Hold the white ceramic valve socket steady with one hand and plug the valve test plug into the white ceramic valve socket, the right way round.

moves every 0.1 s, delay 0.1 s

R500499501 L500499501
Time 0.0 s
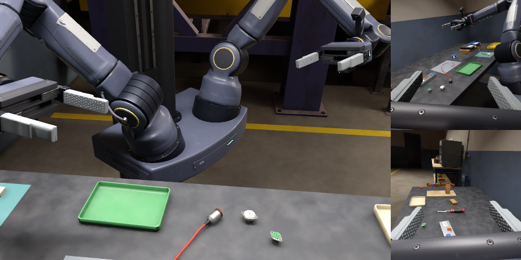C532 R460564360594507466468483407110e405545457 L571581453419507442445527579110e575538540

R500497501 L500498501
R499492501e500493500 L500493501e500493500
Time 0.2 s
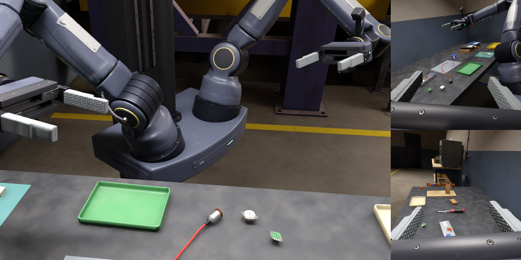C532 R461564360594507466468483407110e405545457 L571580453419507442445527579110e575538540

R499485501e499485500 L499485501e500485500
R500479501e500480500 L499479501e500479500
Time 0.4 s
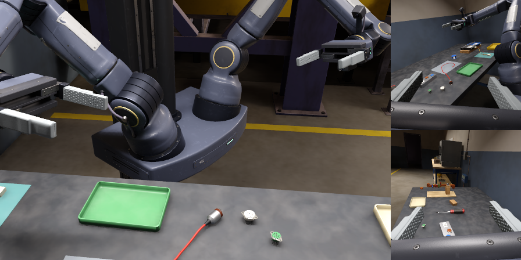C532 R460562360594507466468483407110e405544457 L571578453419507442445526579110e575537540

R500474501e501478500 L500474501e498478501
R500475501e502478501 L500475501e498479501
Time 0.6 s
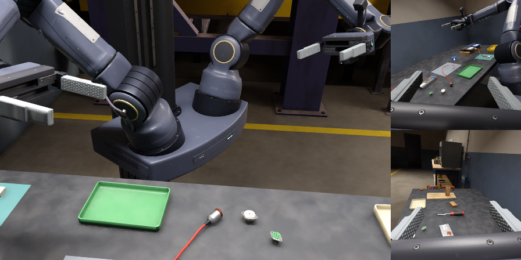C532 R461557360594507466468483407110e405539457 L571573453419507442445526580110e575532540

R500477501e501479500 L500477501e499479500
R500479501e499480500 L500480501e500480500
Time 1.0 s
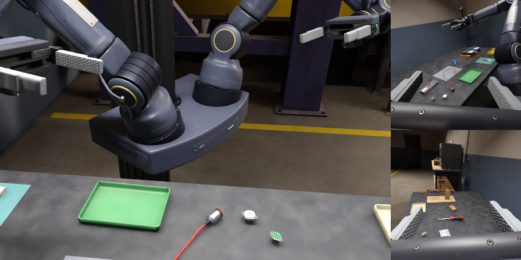C532 R461547360594507466468483407110e405530457 L571563453419507442445526580110e575523540

R500479502e500479500 L500479501e500479500
R500479501e500480500 L499480501e500480500
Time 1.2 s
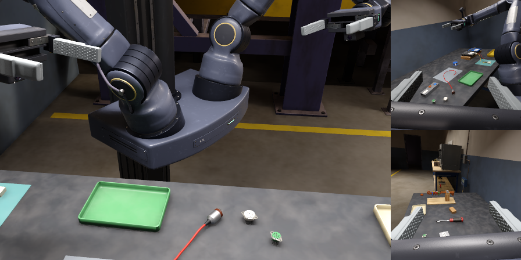C532 R460542360594507466468483407110e405525457 L571559453419507442445526579110e575518540

R500478501e500480500 L499479501e500479500
R500480501e500480500 L500480501e500480500
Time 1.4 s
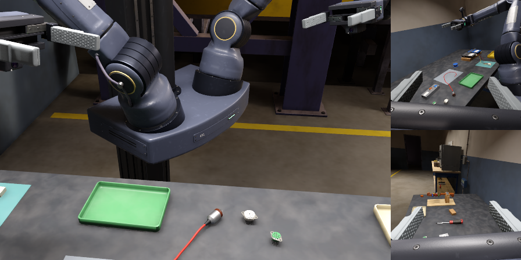C532 R461539360594507466468483407110e405521457 L571556453419507442445526580110e575514540

R500482501e499480499 L500481501e501480500
R500488501e498483499 L500488501e503483499
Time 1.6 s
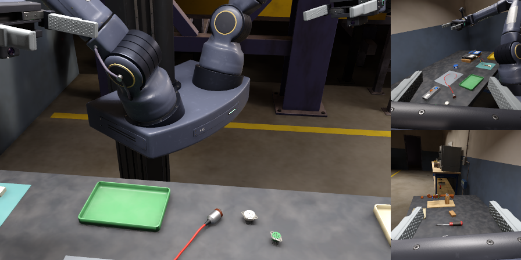C532 R461534360594507466468483407110e405516457 L571550453419507442445527579110e575509540

R499494501 L500495501
hold
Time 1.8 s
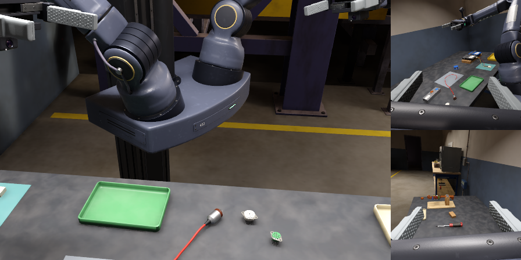C532 R461532360594507466468483407110e405513457 L571548453419507442445527579110e575506540

hold
hold
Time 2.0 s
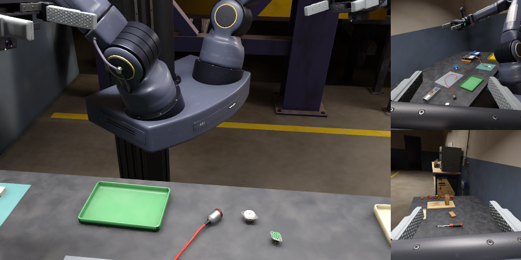C532 R460532360594507466468483407110e405512457 L571548453419507442445526580110e576505539

hold
R506500502498499504496 L493507493502498500494
R512502502497498509489 L486517483504496499485
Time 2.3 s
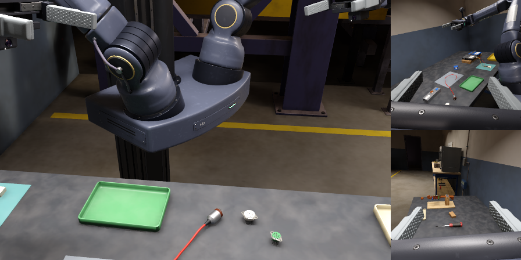C532 R460532360594507466468483407110e405512457 L571548453419507442445527579110e576505540

R518504502496497513500 L480526476506494499500
R522506502496496515482 L478531472507492498477
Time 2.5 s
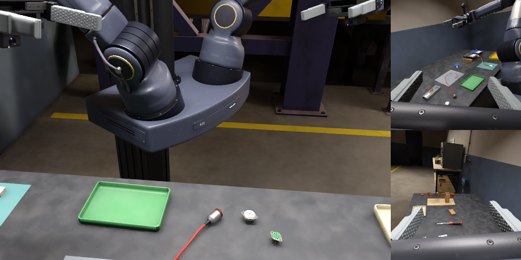C532 R463532361594512467470479407110e407510457 L568552449421509440443524579110e576505538

R524509501496496517500 L477536470507492498500
R524513500496495518491 L477539469507492498478
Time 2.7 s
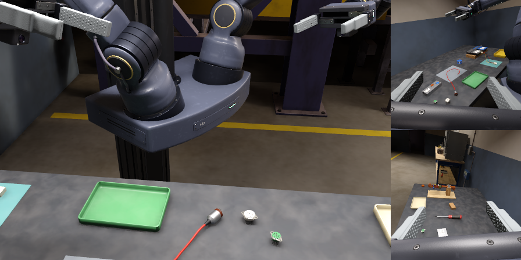C532 R468534361593522469476473407093e410508456 L563559443424513436439521577100e576506536

R525518500497494518500 L477541469507492498500
R525521499497493517491 L478541470507492498492
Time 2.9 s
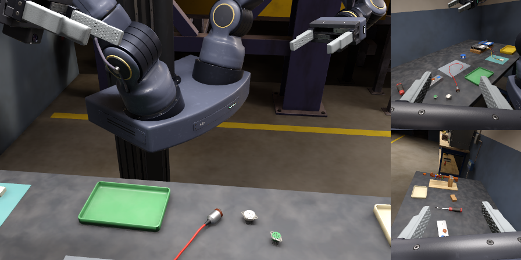C532 R473537360590533472483467407084e415504454 L559567436428517433435518574078e578507531

R524525499498492517500 L479541471507492498500
R523529499499491517491 L479542471507493498492
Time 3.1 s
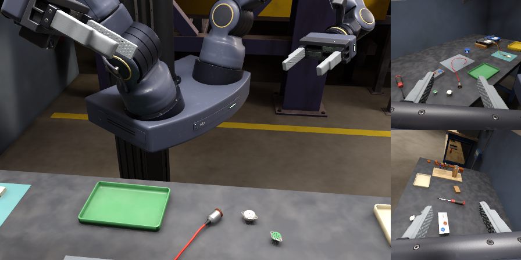C532 R479541360586544475492464407075e419502451 L554576429432521430431515571070e581510526

R522533500500491516500 L479543471507493499500
R521537500501490516491 L480543471507492499494
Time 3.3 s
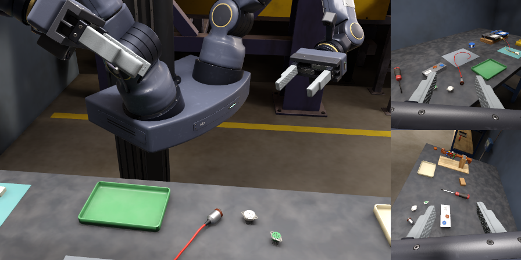C532 R484548360581555481503462407066e425499447 L549585423436526428428512568062e583513519

R519541501502489515500 L481543472507492498500
R518545502503488515490 L481544472507492498500
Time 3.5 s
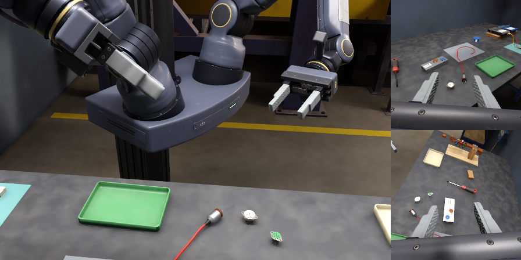C532 R488556359576564487514464408057e432497442 L545595416440530426424509565056e586518511

R516548504505488513500 L481544471508491498500e503528461
R514550505506487512492 L482543472508490498500e495526459
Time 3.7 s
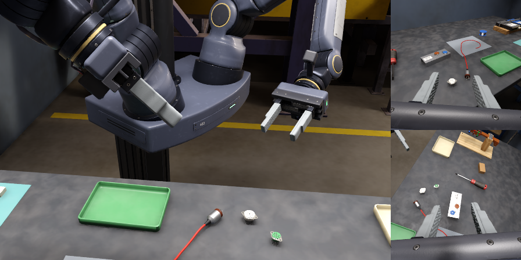C532 R491563359571570493523467409050e443495435 L542602411443533425422507562056e588525503

R511551508506487510500 L483539474508491498500
R509552511507487508497 L485536477509491498500
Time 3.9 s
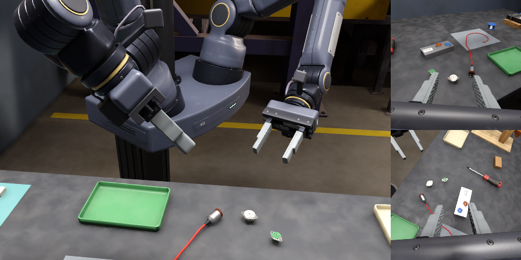C532 R495574360564577502535474410041e457495427 L538612405448539424418504557056e587530494

R508552514508487506500 L489527482507492498500
R507553516508486504500 L493518488505494498500
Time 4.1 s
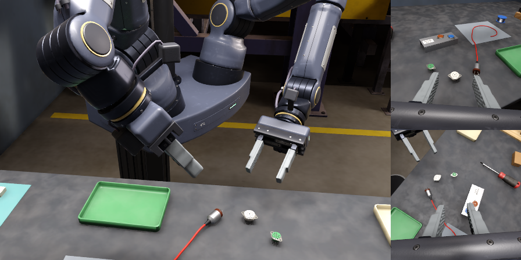C532 R497586361557581512545481413036e467498420 L534620399454544423415501552056e584534486

R506551519508487502500e532528465 L497509495503496499500
R506549521509487500500 L499502499501498499500
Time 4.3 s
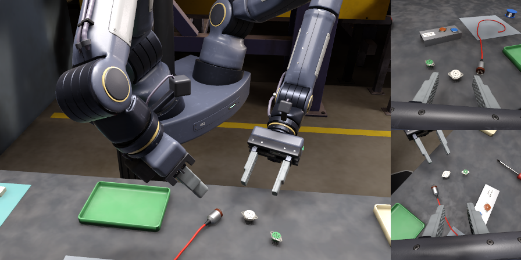C532 R499597364552582523555488417036e474504412 L532626396458548423412500548056e579534481

R506547524510488498500
R505545524509489496500
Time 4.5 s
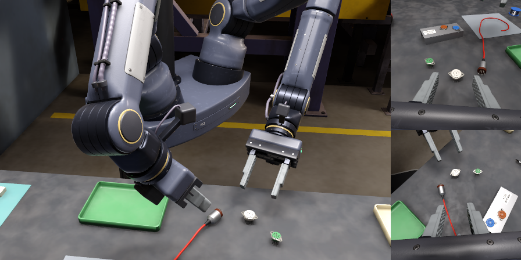C532 R501611369548580536565495424036e481510405 L532627395461550423411500545056e577534480

R504535521507491496500
R504526517506493496500
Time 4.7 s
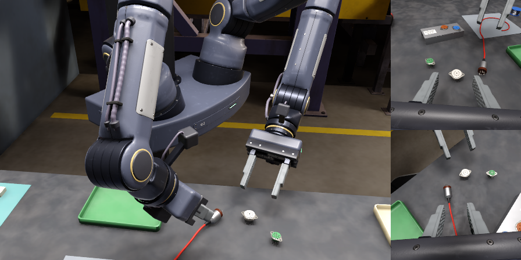C532 R502621374547576546571499429036e484517398 L532627394461550423411500545056e577534479

R503515511504496497500
R501507506
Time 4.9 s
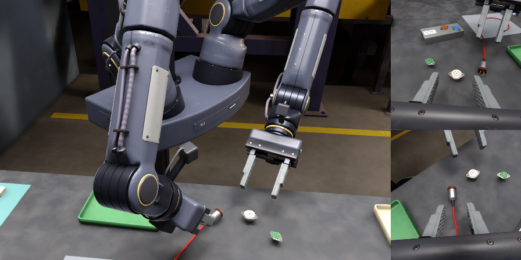C532 R503627378546572552575500433036e485522394 L532627394461550423411500545056e577534479

R500501503
R500499502500500500500
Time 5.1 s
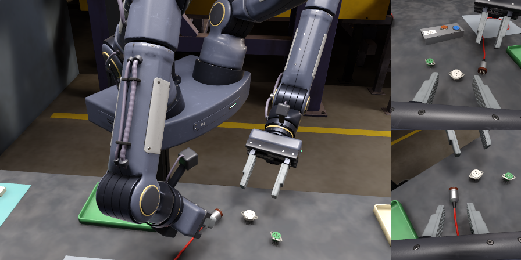C532 R503629379546571553576500434036e486524393 L532627394461550423411500545056e577534479

hold
hold
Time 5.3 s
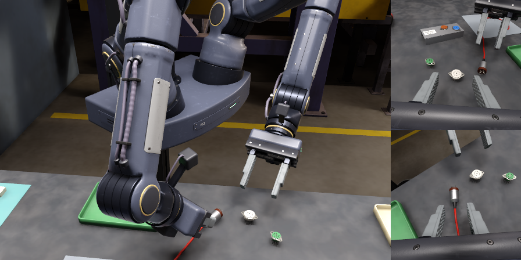C532 R503629379547571553575500434036e486524393 L532627395461550423411500545056e577534480

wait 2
R500499502 L500499502
R500498503
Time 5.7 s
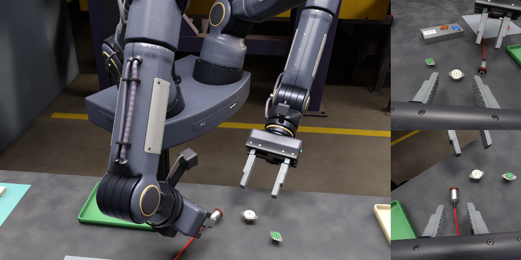C532 R503629379546571554576500434036e486524393 L532627395461550423411500545056e577534479

hold
L499499502
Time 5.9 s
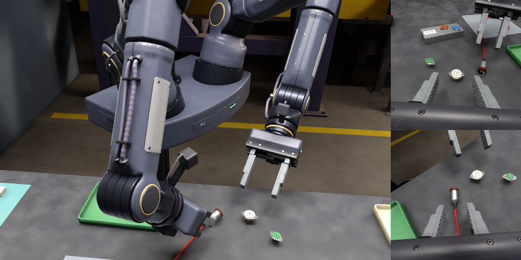C532 R503629380546571554576500434036e486524393 L532627395461550423411500545056e577534480

hold
hold
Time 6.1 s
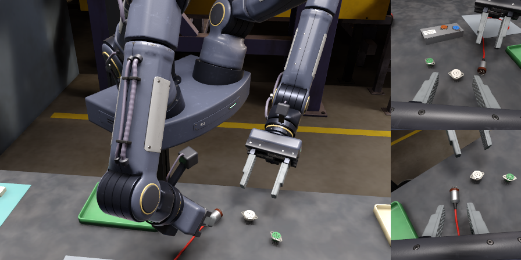C532 R503629380546571554576500434036e486524393 L532627395461550423411500545056e577534480

R503505506500500500494 L498506497500500500491
R507511511 L495513493
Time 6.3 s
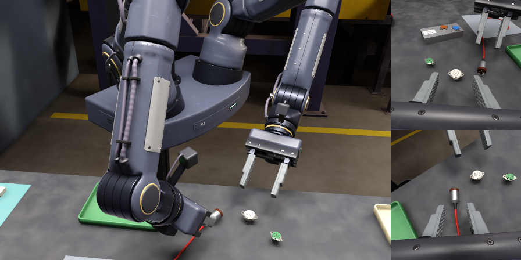C532 R503629380546571554575500434036e486524393 L532627395461550423411500545056e577533480

R510514513 L492517491
R509514513 L492517490
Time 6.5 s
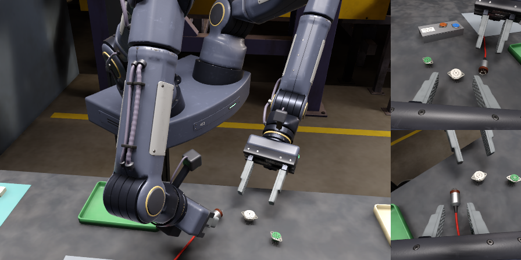C532 R505632382546570554576500435036e487525393 L530630393461550423411500546056e576536477

R507512512 L493514490500500501500
R506508509e508505500 L494510491
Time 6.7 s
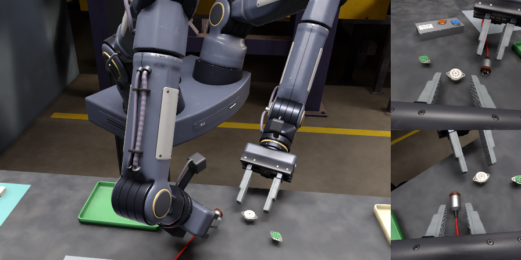C532 R507636385546570554576500434030e488526392 L528635390461550423411500546047e574539474

R504504505 L497506495
R502502504 L498503498
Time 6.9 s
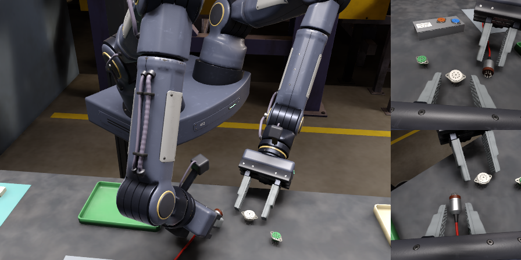C532 R508637386546570554576500434030e489527392 L527637388460550423411499546047e574542472

L499500499
hold
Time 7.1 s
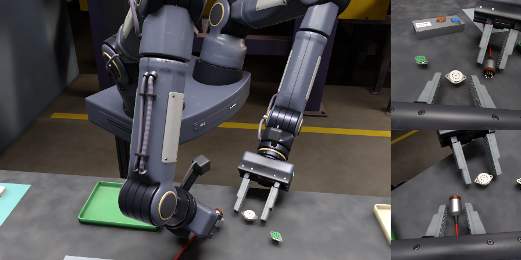C532 R509638387546571554576500434030e490528392 L527637387460550423411499546047e574543471

hold
R500499501500500500470 L500499502499500500460
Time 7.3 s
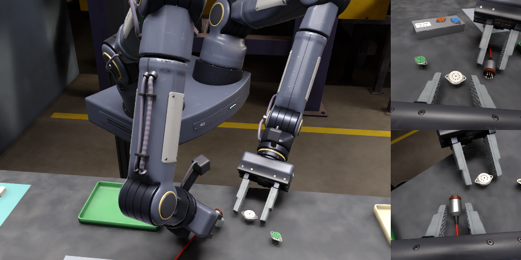C532 R509638387546570554576500434030e490528392 L527637387460550423411499546047e573544471

L500499502499500500460
L500499502500500500460
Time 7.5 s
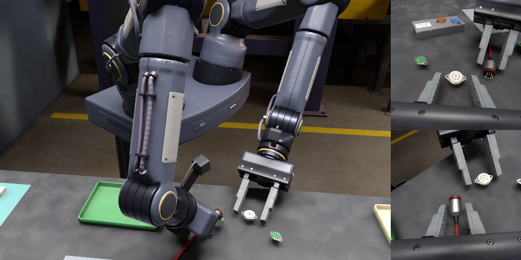C532 R509638387546570554576500434030e490528392 L527637387460550423411500546047e573544471

hold
L500499501500500500460
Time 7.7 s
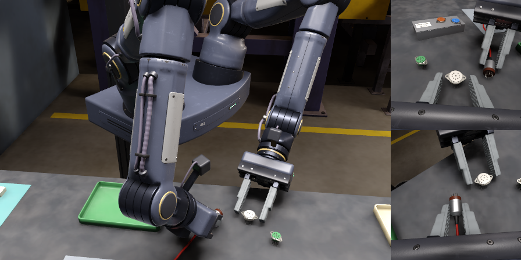C532 R509638387546570554576500434020e490528392 L527637387460550423411499546043e573544471

L500499501500500500490
L500499501500500500490
L500499501500500500490
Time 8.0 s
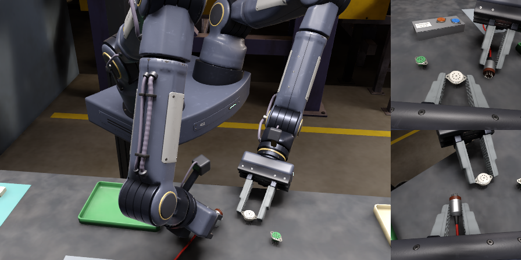C532 R509638387546570554576500434020e490528392 L527637387460550423411499546033e573544471

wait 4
R500494502499501501500
R500488502499503503500
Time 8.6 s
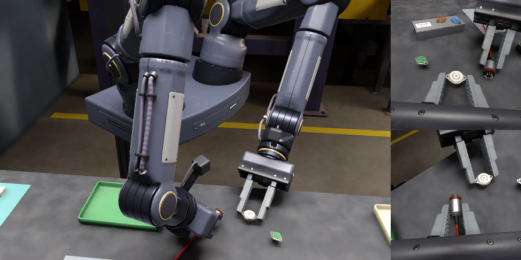C532 R509638387546570554576500434020e490528392 L527637387460550423411499546033e574544471

R501483501499505507500
R501481500499506510500
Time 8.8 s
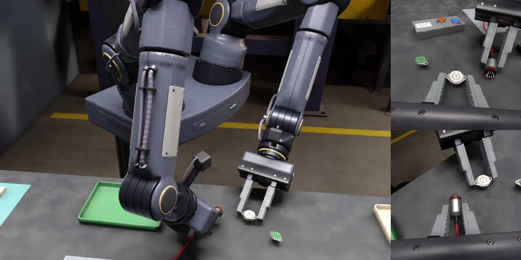C532 R509635387546572552574501433020e490525394 L527637387460550423411499546033e574544471

R502480501499508513500
R503482501498510515500
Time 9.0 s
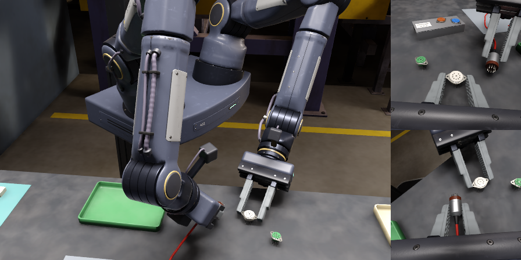C532 R509631387543576550571506429020e491520398 L527637387460550423411499546033e574544471

R504483501498510516500
R504484501498510515500
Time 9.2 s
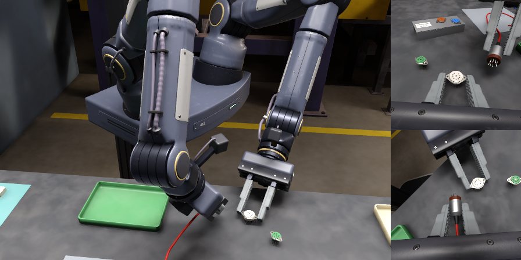C532 R510628387538581545564513424020e492516404 L527637387460550423411499546033e574544471

R505486502498510515500
R506487502498511516500
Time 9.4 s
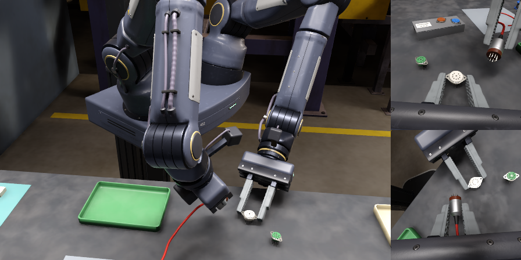C532 R510624386532585542556519420020e494512410 L527637387460550423411499546033e574544471

R507490501498510516500e523497524
R508491501498510516500
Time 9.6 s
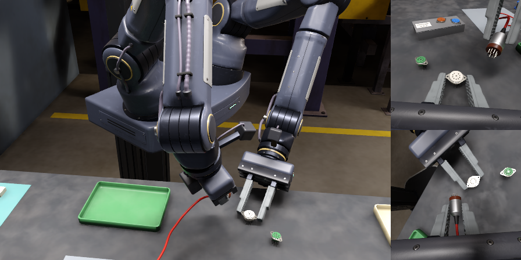C532 R512622387524589538547523415020e498510416 L527637387460550423411499546033e574544471

R508492501498510516500
R508493501498511516500
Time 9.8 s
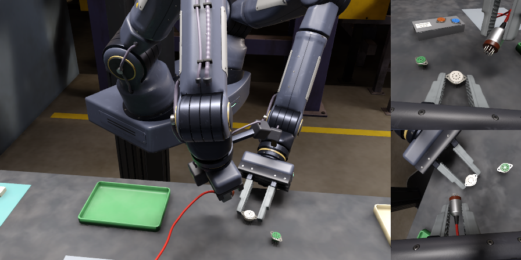C532 R513620387516592535537527411020e503509421 L527637387460550423411499546033e574544471

R508495502498511516500
R509496502498511516500
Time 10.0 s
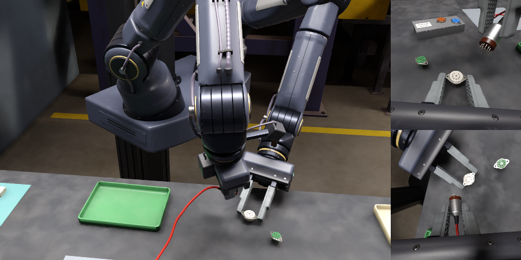C532 R515619386510594533530529409020e508510425 L527637387460550423411499546033e574544471

R509497502498510515500
R508498501498510515500
